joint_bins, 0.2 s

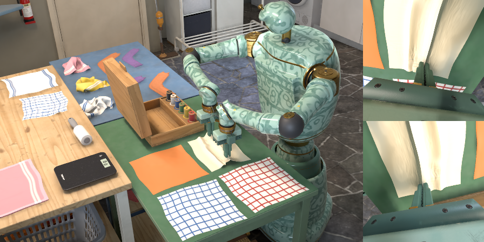R joints 96 25 -97 108 111 -98 28, 451 -63 834, 1 2 -100, 100 -8 1, 2. L joints 97 32 -97 107 113 -98 12, 470 112 834, 0 0 -100, -100 7 0, 2. Torso joints 241. Base. Camera 1296 1447 1966, -36 -77 -52, -89 45 -5

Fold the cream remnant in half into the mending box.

138 128 130 129 141 122 129 2 137 130 129 132 139 123 131 2 128 128 128 128
